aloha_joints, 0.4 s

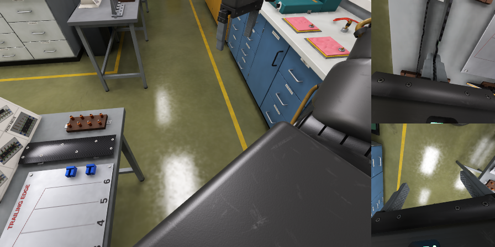R joints -14 136 16 109 -69 40 129, 414 -478 1263, 0 0 -100, 0 100 0, 110. L joints 96 73 -116 90 -69 1 -105, 427 587 948, 0 1 -100, -53 -85 -1, 3. Torso joints 830. Base. Camera 108 -47 1518, 48 -39 -79, -63 -78 0
[1.668, 1.273, -2.023, 1.568, -1.209, 0.021, -1.831, 0.03, -0.250, 2.367, 0.278, 1.908, -1.203, 0.690, 2.260, 1.00, 0.830, 0.000, 0.000, 0.000]

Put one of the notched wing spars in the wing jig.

[1.662, 1.205, -2.022, 1.888, -1.211, -0.080, -1.465, 0.00, -0.250, 2.366, 0.279, 1.910, -1.203, 0.689, 2.261, 1.00, 0.830, 0.000, 0.000, 0.000]
